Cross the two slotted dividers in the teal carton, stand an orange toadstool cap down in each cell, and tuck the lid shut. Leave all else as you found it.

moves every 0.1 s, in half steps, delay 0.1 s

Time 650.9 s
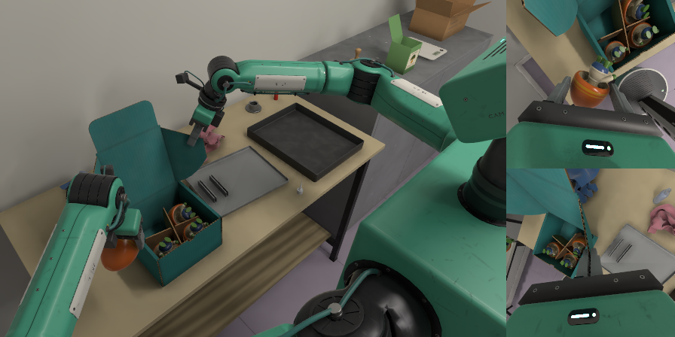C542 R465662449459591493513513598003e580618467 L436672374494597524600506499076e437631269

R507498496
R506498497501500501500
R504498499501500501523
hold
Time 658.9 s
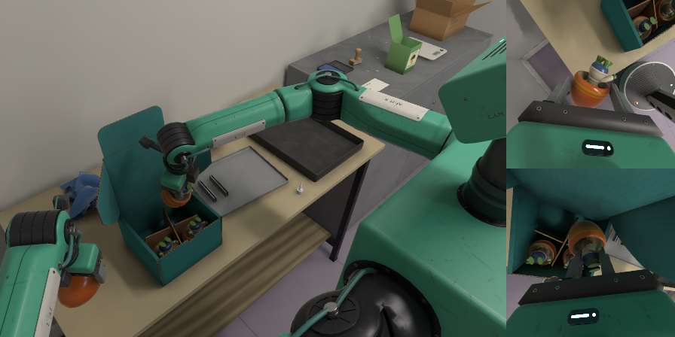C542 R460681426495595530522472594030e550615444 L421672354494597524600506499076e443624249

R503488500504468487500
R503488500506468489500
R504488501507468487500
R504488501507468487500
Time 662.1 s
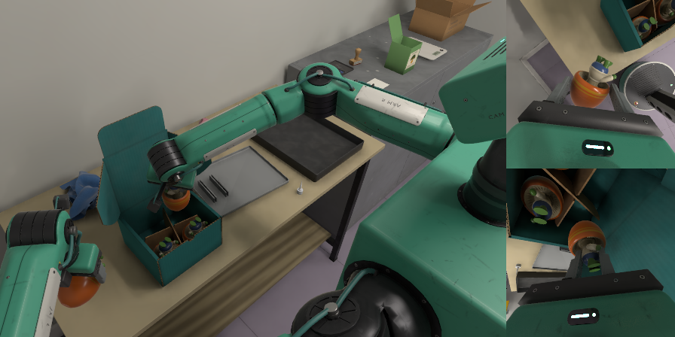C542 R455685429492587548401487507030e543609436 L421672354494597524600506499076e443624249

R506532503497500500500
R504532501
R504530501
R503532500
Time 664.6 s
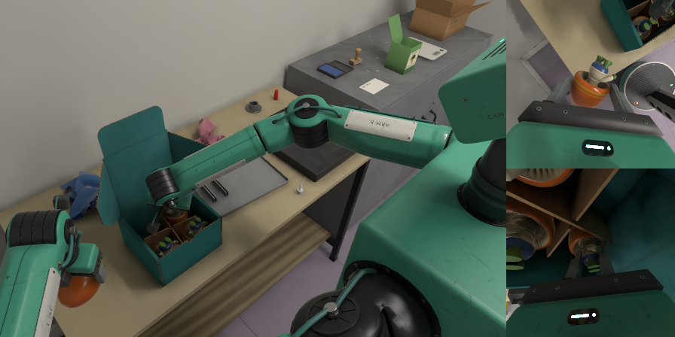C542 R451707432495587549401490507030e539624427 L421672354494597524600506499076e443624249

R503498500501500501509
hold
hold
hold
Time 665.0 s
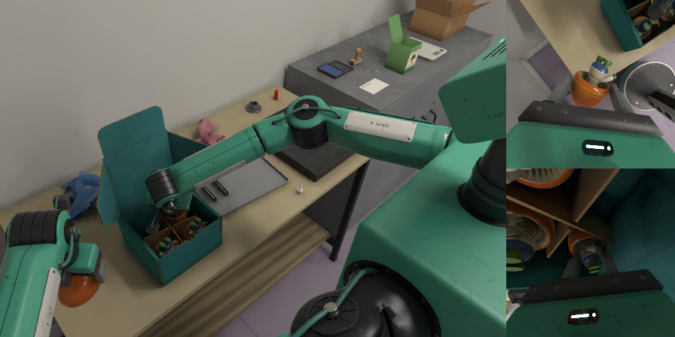C542 R451707432495587550401490507039e539624427 L421672354494597524600506499076e443624249

hold
hold
hold
R506494497
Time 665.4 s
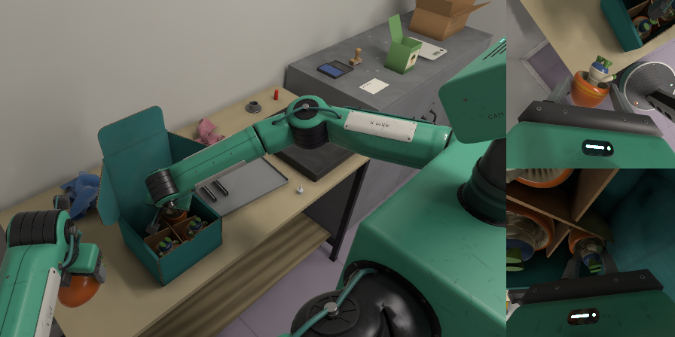C542 R451707432495587550401490507039e539624427 L421672354494597524600506499076e443624249

R509488494
R507480490
R506472486
R506464480
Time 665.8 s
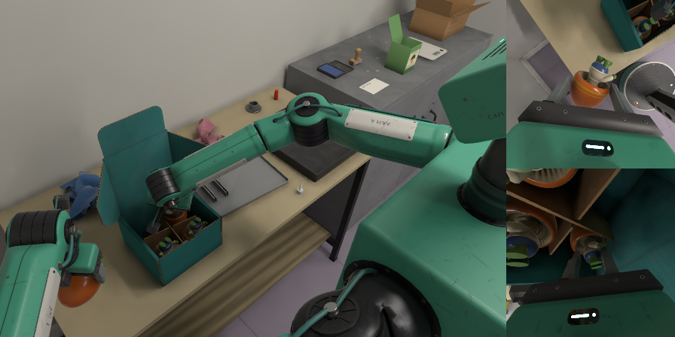C542 R452704430494587550401489507039e539621429 L421672354494597524600506499076e443624249

R506460480
R503462480493506501500
R502470479486512506496
R500484480480516508500
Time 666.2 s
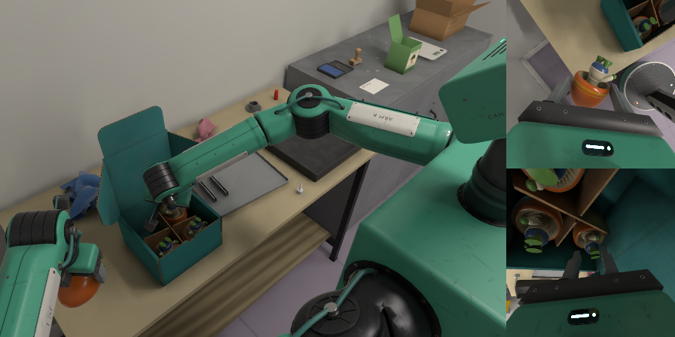C542 R452696426495588547401489511039e539617430 L421672354494597524600506499076e443624249

R499494482474520511497
R496498482473522513500
R496498482473522513497
R497498480472522511500
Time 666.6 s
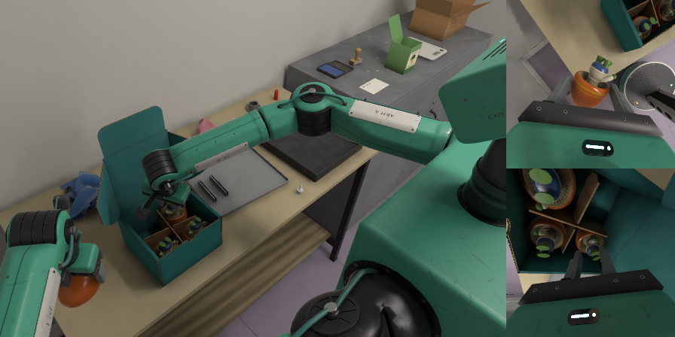C542 R451695422493595531405484528030e542619433 L421672354494597524600506499076e443624249

R494498480472522511500
R494496480473522513500
R494496480473522513496
R494496480472522514500
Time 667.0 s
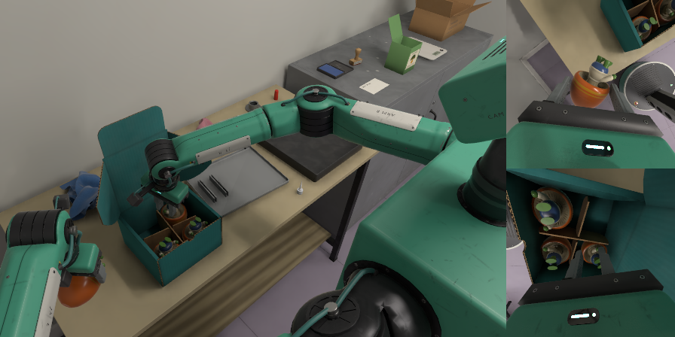C542 R449695417488599512413484547026e545623437 L421672354494597524600506499076e443624249

R494496480472522514497
R494496483473522513500
R494496480473520513500
R494496483473520513500
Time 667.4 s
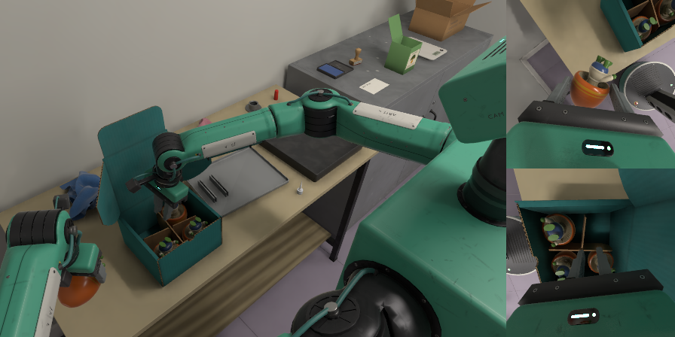C542 R447695413479598494424488564023e549627441 L421672354494597524600506499076e443624249

R496498484472522511495
R494498486470522513500
R494502486473520513500
R496512487482516510500
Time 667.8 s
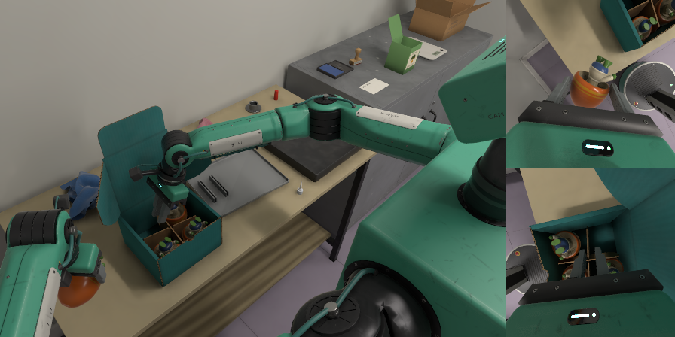C542 R445695410468592478436497577018e554634445 L421672354494597524600506499076e443624249

R497522486489510506500
R500516492494504503500
R501506496
R503498500
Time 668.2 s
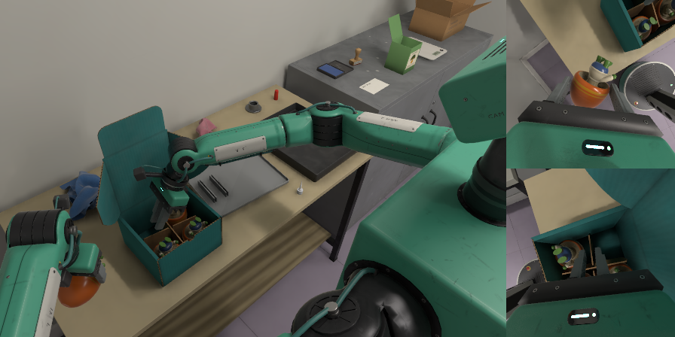C542 R444698407464589473441501581018e555637444 L421672354494597524600506499076e443624249

hold
hold
hold
R507512501501502499500
R510526504
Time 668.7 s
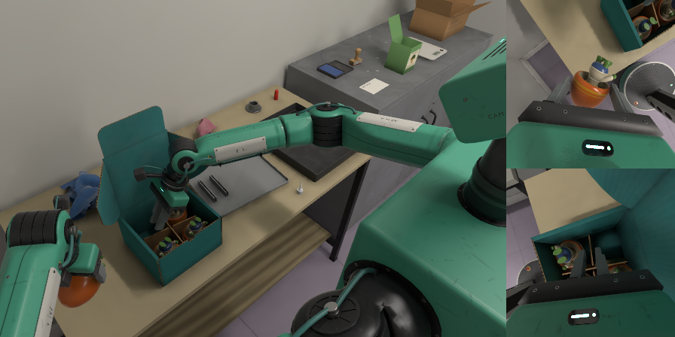C542 R445699408464589474442500581018e555638444 L421672354494597524600506499076e443624249

R511528503501502499500
R508526503
R507522501
R506518500
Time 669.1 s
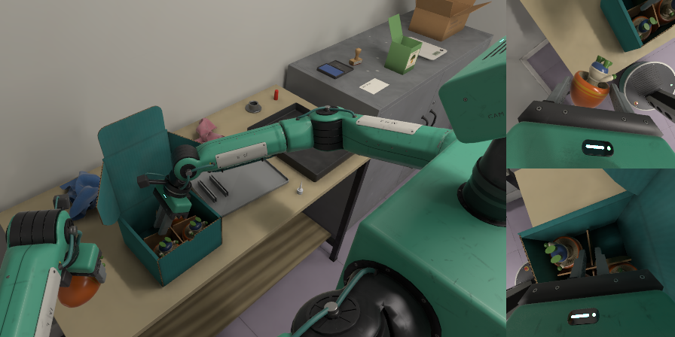C542 R446706408464590474442500582018e556641444 L421672354494597524600506499076e443624249

R503516500
R503516500
R503510500
hold
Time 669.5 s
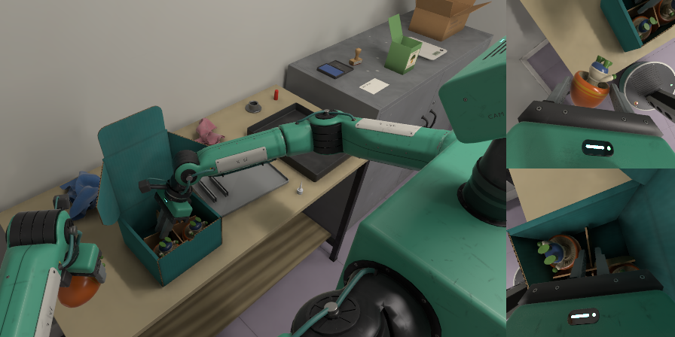C542 R446709408464590474442500582018e556643443 L421672354494597524600506499076e443624249

hold
R504496499500500500496
hold
R503498500500500500496
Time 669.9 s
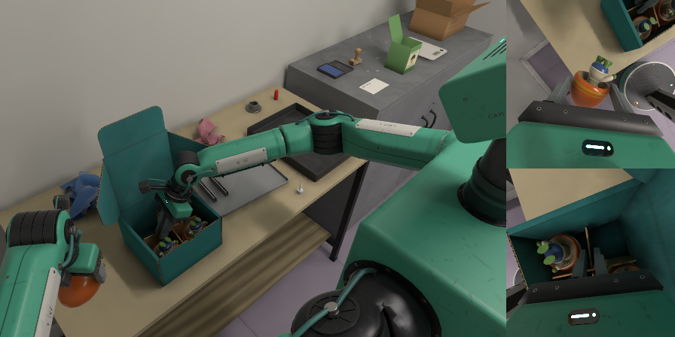C542 R446709408464590474442500582014e556642443 L421672354494597524600506499076e443624249

hold
R503498500500500500497
hold
R503496500500500500497
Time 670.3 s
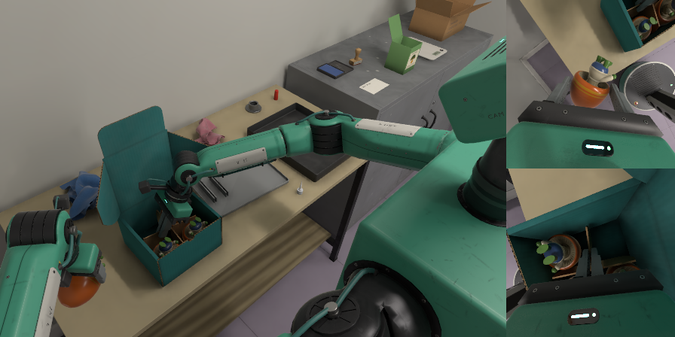C542 R446709408465590474442501582004e556642443 L421672354494597524600506499076e443624249

hold
hold
hold
R503498497500498500500
R503498497501494501505
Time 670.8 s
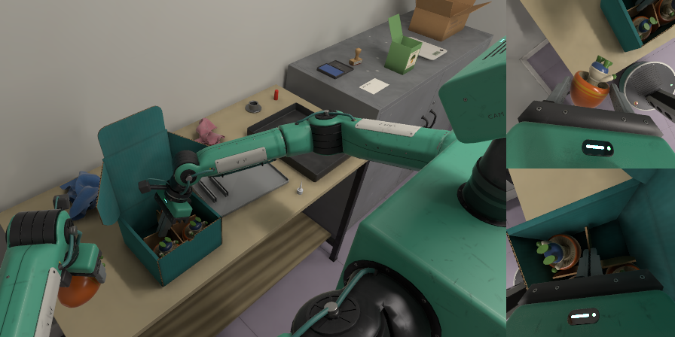C542 R446709408465590474442501582002e555642443 L421672354494597524600506499076e443624249

R504498499501492501500
R504498499500492500500
R504498499500492500500
R504498499500492500500
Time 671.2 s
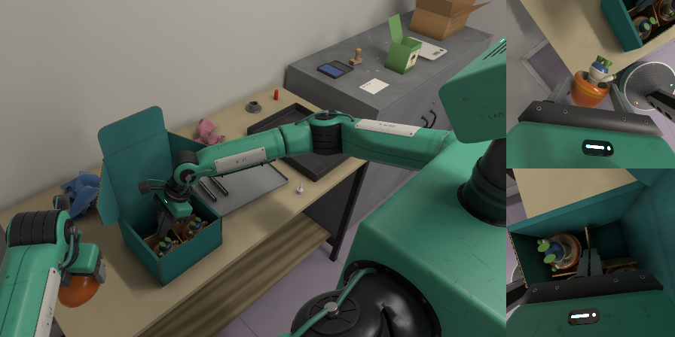C542 R446709408466590473438500578002e555643442 L421672354494597524600506499076e443624249

R504496499499492501500
R504496499499492501500
R504498499500492500500
R504498499500494500500
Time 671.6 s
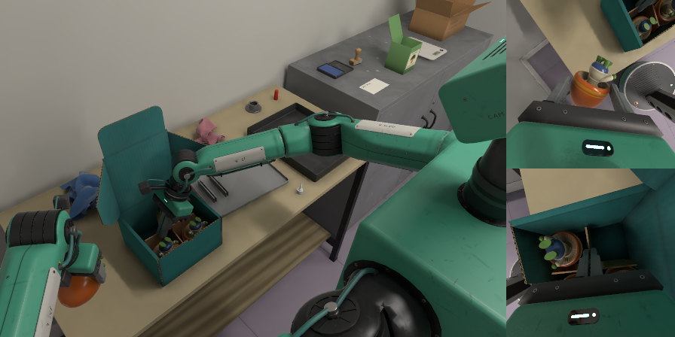C542 R446709408468590470433500574002e555643442 L421672354494597524600506499076e443624249

R504496499500494500500
R506496500500492500500
R506498500500492500500
R506498500500492500500
